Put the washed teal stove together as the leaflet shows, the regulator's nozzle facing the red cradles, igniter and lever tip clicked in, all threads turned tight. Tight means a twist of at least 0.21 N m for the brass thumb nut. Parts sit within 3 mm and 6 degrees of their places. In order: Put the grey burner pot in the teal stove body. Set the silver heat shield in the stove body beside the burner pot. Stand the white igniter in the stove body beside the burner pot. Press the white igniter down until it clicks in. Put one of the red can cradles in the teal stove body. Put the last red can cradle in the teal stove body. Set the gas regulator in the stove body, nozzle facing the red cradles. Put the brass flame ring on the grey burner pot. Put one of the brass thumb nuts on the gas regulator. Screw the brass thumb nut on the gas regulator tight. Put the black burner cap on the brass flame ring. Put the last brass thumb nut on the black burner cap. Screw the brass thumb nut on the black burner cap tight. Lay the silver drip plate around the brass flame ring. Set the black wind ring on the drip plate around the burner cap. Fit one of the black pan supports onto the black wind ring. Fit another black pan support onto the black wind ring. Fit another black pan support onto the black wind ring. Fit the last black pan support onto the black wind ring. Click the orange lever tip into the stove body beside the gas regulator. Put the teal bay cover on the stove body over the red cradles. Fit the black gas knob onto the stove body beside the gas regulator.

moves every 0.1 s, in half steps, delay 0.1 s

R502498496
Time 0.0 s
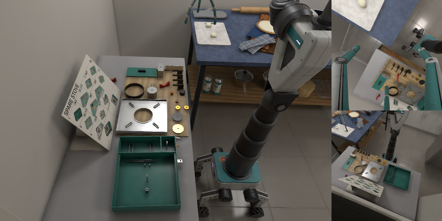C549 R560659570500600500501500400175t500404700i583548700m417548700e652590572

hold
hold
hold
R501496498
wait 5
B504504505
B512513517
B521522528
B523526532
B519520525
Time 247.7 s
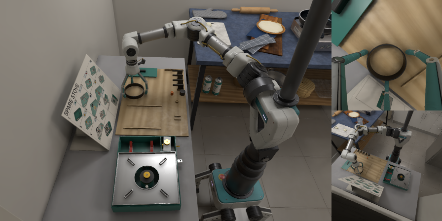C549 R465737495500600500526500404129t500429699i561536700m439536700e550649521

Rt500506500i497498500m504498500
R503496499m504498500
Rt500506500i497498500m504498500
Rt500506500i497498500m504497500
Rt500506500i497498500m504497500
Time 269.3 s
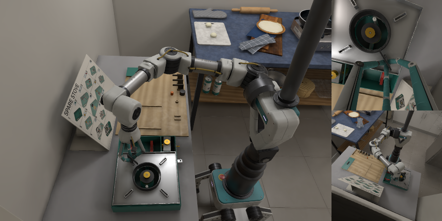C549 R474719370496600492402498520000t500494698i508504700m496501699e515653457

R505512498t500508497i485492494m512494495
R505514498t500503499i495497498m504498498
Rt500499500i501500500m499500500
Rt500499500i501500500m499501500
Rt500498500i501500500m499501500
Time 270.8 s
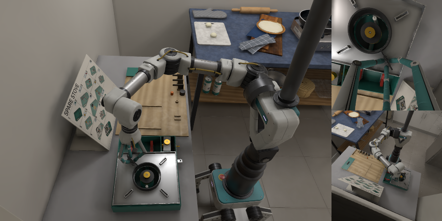C549 R475721370496600492402498520016t500486700i513507699m487506699e515654457

R518416533500510500500e509456531
R535416570501520498500e518454569
R548434612502530496500
R559454637500536496500
R564474648500540496500
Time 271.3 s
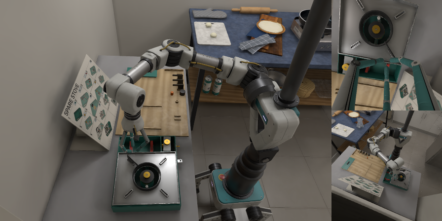C549 R479708379496600493404498528021t500483700i515508699m485508699e517646466

R567486652503542495500
R568492650503542495500
R568496650503542495500
R567498647503542495500e583508633
R566502649503542495500
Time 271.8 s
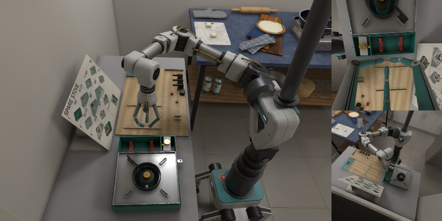C549 R492705413496600494417500556021t500483700i515508699m485508699e532647500

R566504649503542495500
R568506650503542495500
R567508647503542495500
R565508647503542495500
R563510646504540497500
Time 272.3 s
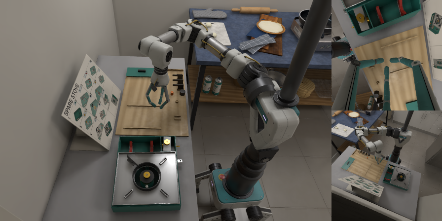C549 R505706444497600496437502578021t500483700i515508699m485508699e554652524

R565512647504540497500
R567516647504542497500
R568518650502542496500
R566520649504542497500
R564522648504542497500
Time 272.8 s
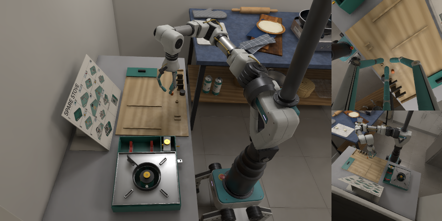C549 R517709471498600497459502591021t500483700i515508699m485508699e576658537

R566526645504540497500
R564532644504540497500e641538521
R561536636504538497500e629538513
R556542624504534497500e614536504
R544544594504526497500
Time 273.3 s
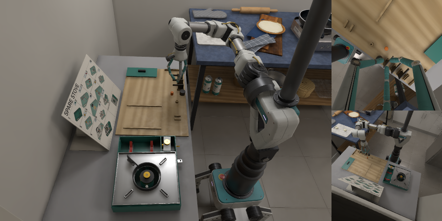C549 R529715501499600499487501599021t500483700i515508699m485508699e605665543

R531544566503518499500
R517532535503510499500
R508516515
hold
hold
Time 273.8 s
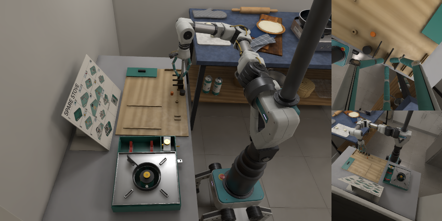C549 R535723515500600500500500600021t500483700i515508699m485508699e618669543

hold
R504520497500502500500
R504542497
R504558497
R501556498
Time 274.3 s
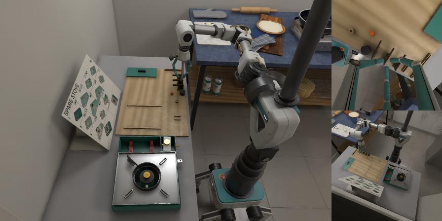C549 R536727515500600500500500600021t500483700i515508699m485508699e618669543

R502540496499500502500
hold
hold
Rt500503500i498499500m502499500
Rt500505500i496498500m504498500
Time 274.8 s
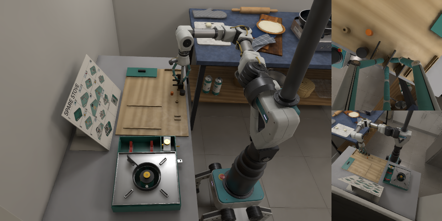C549 R536734514500600500500500600021t500483700i515508699m485508699e620669542

Rt500505500i496498500
Rt500505500i496498500m504498500
Rt500505500i496498500m504498500
Rt500505500i496498500m504498500
Rt500501500i496497500m504497500
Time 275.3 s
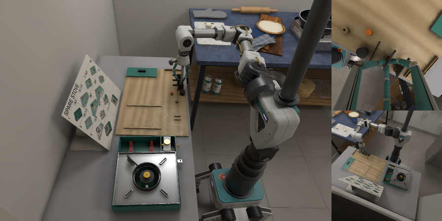C549 R535734514500600500500500600006t500491700i508506700m492506699e620669542

Ri501499500m504497500
Rm504496500
Rt500503499i498498499m501498499
Rt500508497i491495497m507495497
Rt500513495i485491494m513492493
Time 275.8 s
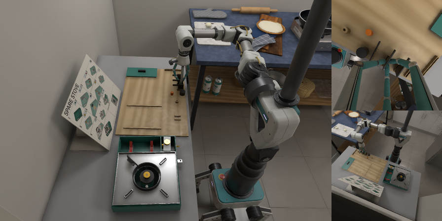C549 R535734514500600500500500600003t500491700i506504699m495504700e620669542

Rt500516494i484489493m517489492
R503492499i486490493m516489492
R503486499m515489492
R501476498i486490493
R501466498
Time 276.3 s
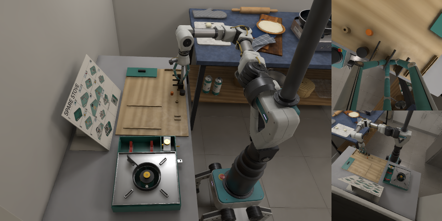C549 R536733515500600500500500600000t500492699i505504699m496504699e620669542

R501460498e491506500
R503460499i484490493m514488493
R502470496
hold
Rm515490492
